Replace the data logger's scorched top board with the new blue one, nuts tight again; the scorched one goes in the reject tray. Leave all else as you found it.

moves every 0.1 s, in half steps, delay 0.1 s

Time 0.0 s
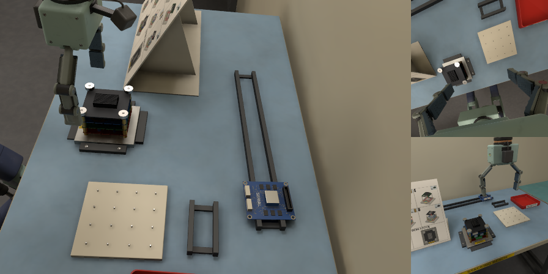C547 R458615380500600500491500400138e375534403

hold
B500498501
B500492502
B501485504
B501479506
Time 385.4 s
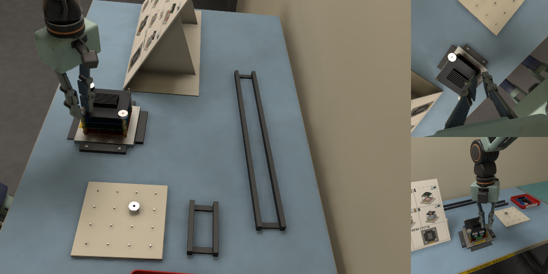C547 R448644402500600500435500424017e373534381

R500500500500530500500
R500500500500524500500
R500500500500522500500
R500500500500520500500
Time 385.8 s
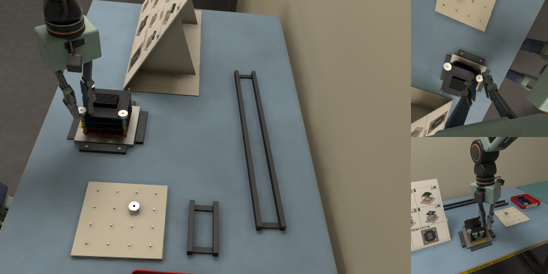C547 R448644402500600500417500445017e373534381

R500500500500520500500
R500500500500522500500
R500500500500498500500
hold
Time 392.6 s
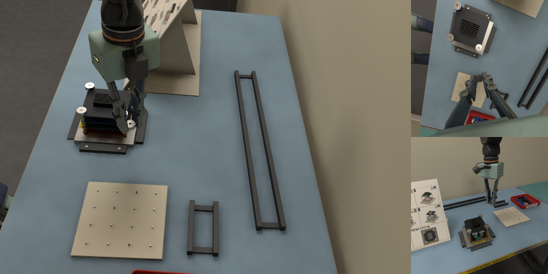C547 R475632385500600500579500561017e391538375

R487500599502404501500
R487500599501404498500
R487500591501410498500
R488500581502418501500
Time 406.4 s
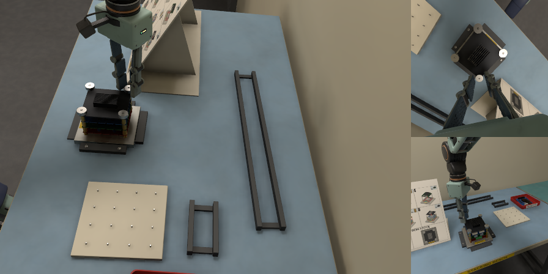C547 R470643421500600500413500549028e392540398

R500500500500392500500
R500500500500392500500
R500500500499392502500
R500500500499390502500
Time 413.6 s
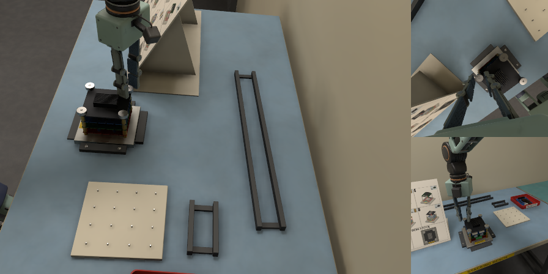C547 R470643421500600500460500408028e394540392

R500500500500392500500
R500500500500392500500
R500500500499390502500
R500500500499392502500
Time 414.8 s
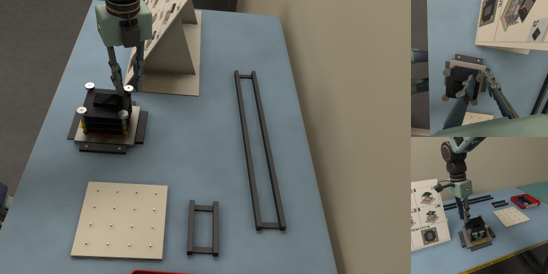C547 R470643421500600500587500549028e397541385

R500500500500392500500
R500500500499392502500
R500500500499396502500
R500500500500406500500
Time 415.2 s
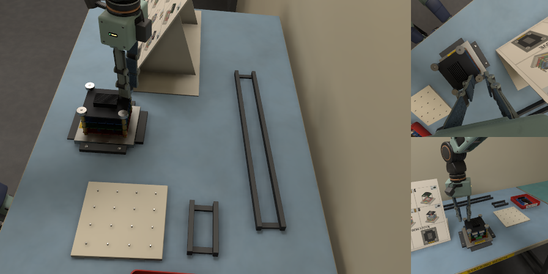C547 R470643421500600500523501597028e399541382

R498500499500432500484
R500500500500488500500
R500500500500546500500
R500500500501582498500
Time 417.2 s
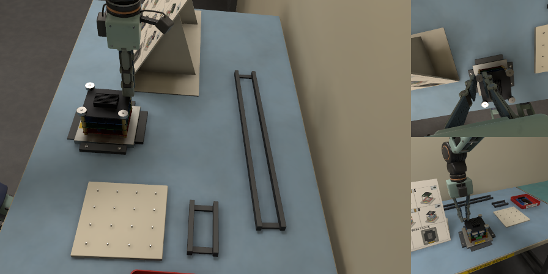C547 R470643421500600500493500400017e395540391

R500500500500608500500
R500500500500608500500
R500500500500610500500
R500500500500610500500
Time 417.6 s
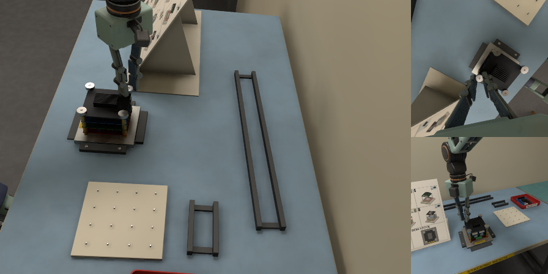C547 R470643421500600500422500437017e394540393

R500500500498610499500
R500500500498608499500
R500500500500608500500
R500500500501608498500
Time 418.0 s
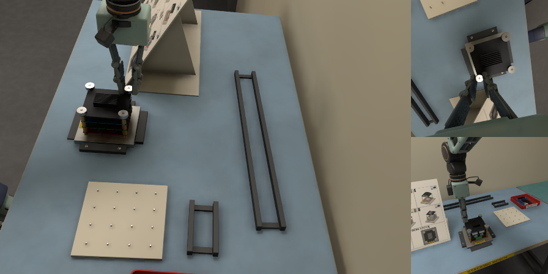C547 R470643421500600500401500516017e393541396

R500500500500606497500
R500500500498594499500
R500500500500574500500
R500500500500544500500
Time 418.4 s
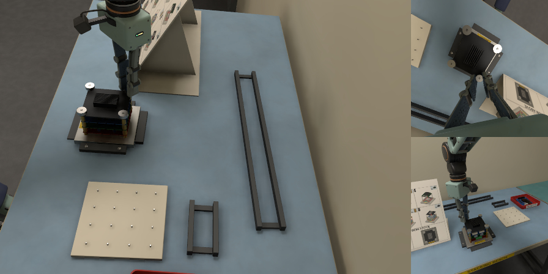C547 R470643421500600500438500578017e392541399

hold
hold
R500500500500472500510
R500500500500440500500
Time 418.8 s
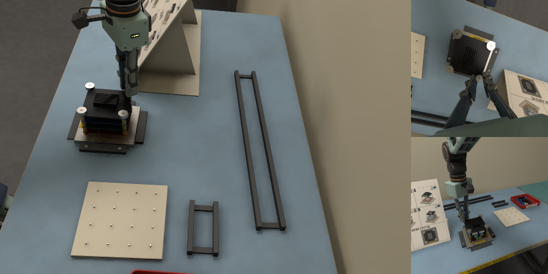C547 R470643421500600500446500584017e391541399

R500500500500418500500
R500500500500406500500
R500500500500398500500
R500500500500396500500
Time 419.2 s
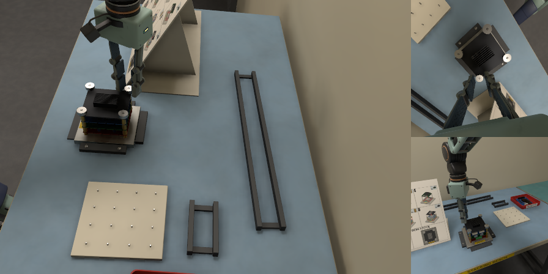C547 R470643421500600500406500534027e392541397

R500500500500398500500
R500500500499398502500
R500500500499396502500
R500500500500398500500
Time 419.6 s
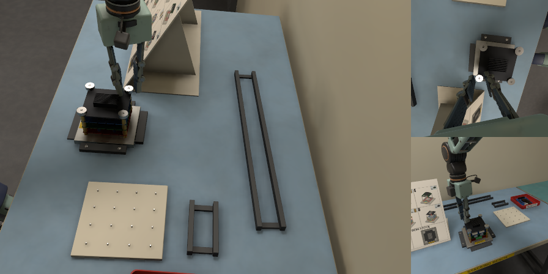C547 R470643421500600500409500458027e393540395

R500500500502398501500
R500500500500398500500
R500500500500396500500
R499500502500400500500
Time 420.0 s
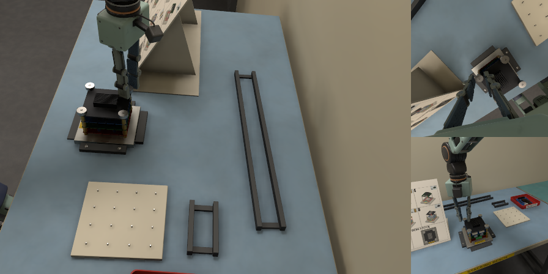C547 R470644421500600500466500406027e394540392

R502500501500398500500
R500500500499396502500
R500500500499398502500
R500500500500398500500
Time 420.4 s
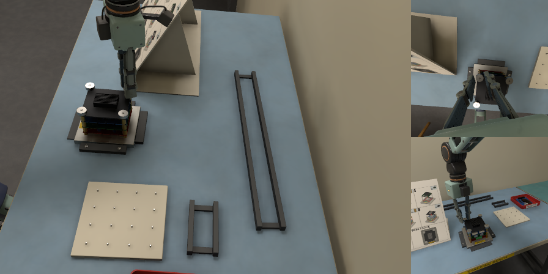C547 R470644421500600500542500409027e395540390

R500500500502398501500e501500496
R500500500502398501500
R500500500500398500500
R501500498500396500500
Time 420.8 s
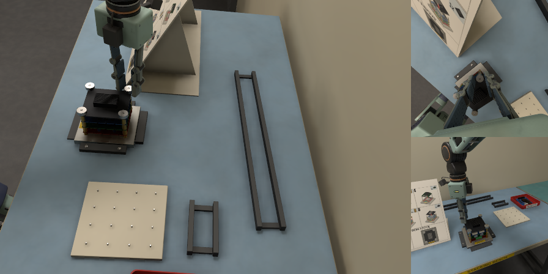C547 R470644421500600500594500465027e396540388

R500500500500398500500
R500500500500398500500
R500500500500396500500
R500500500500396500500
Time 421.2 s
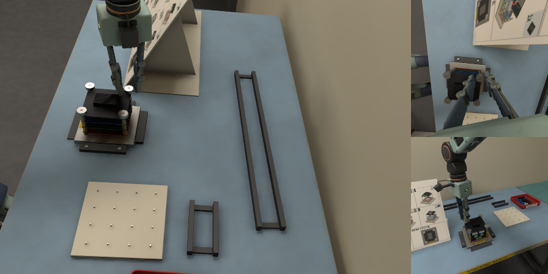C547 R470643421500600500591500542027e397541385

R500500500500398500500
R500500500500402500500
R500500500500412500500
R499500502500436500482
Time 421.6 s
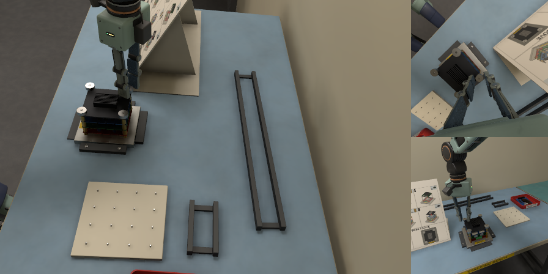C547 R470643421500600500538500593027e398541383

R500500500500488500500
R500500500500544500500
R500500500500580500500
R500500500500598500500
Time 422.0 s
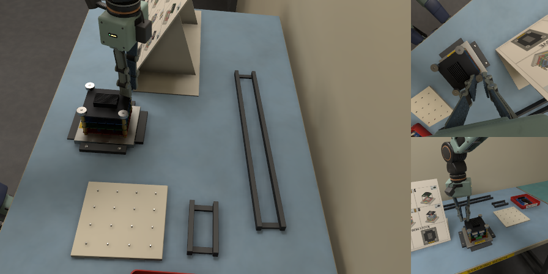C547 R470644421500600500542500591018e399541382

R500500500500604500500
R500500500500604500500
R499500502498606499500
R499500502498604499500
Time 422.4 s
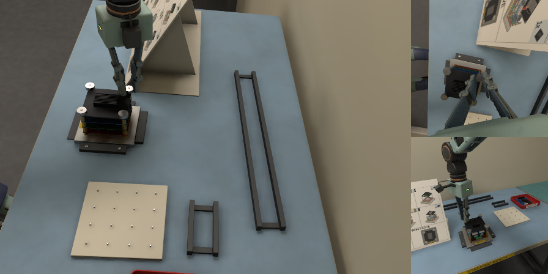C547 R470644421500600500594500534017e397541385

R500500500500604500500
R500500500500606500500
R500500500500606500500
R500500500501604498500
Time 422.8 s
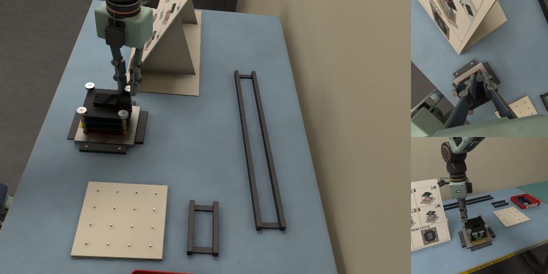C547 R470644421500600500590500457017e396541388

R500500500501604498500
R500500500500600500500
R500500500500590500500
R500500500500576500500
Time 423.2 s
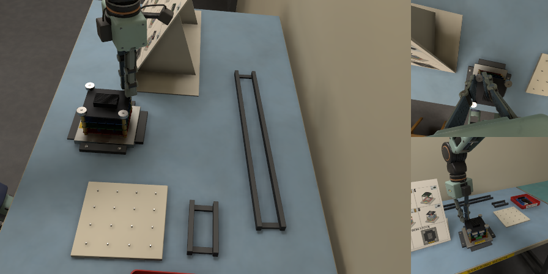C547 R470644421500600500534500406017e395540390

R500500500500566500500
R500500500500564500500
R500500500500564500500
R500500500500564500500
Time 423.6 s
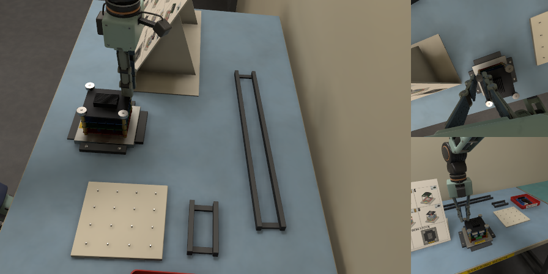C547 R470644421500600500483500401017e394540391

R500500500500564500500
R500500500500562500500
R500500500500546500500
R500500500500488500500
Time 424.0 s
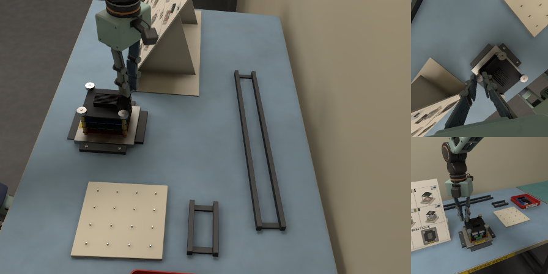C547 R470644421500600500441500419017e394540393

hold
hold
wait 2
R500500500500498500511
hold
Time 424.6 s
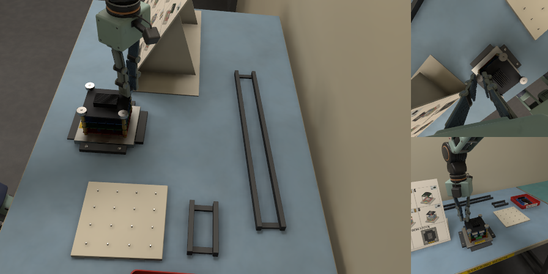C547 R470644421500600500449500414017e394540393

hold
hold
R500496500
R500478500
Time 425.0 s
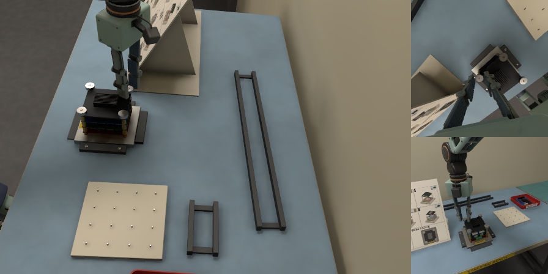C547 R470644421500600500450500414028e394540393

R500460500500500500540
R496444499500500500540
R490434500500500500540
R479424501500500500540
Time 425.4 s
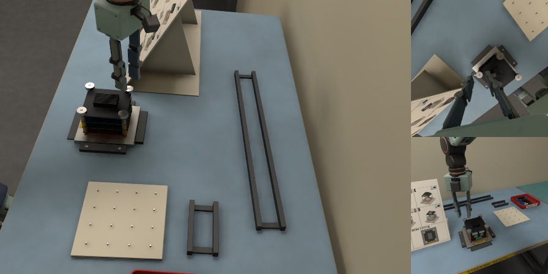C547 R470636421500600500450500414041e391539391

R470422500500500500540
R467426500499500502540
R469436501499500502540
R476458502499500502540
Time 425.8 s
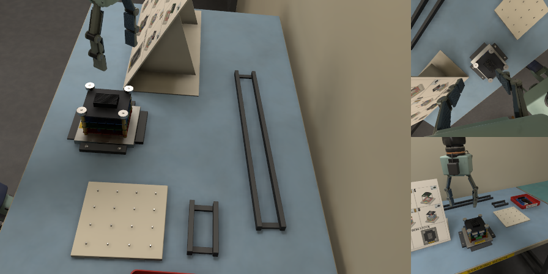C547 R464619421500600500449500414096e383536388

R484476501500500500528
R494490501
hold
hold
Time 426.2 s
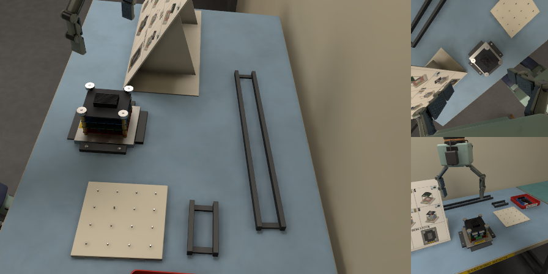C547 R460612421501600500450500414138e379535387

hold
hold
hold
hold
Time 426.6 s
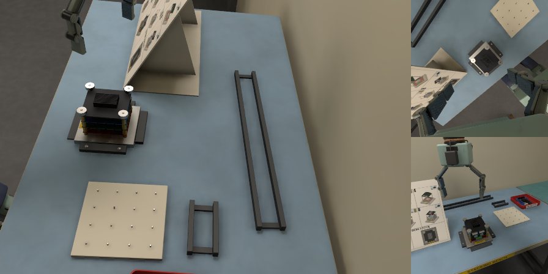C547 R460612421500600500450500414138e380535387

hold
hold
hold
hold
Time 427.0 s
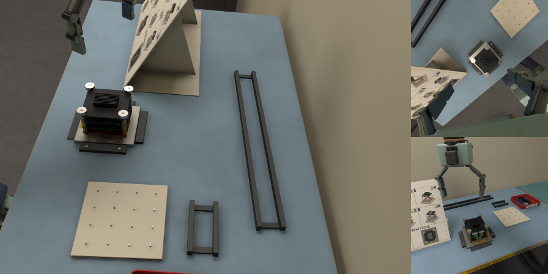C547 R460612421500600500450500414138e380535387

done
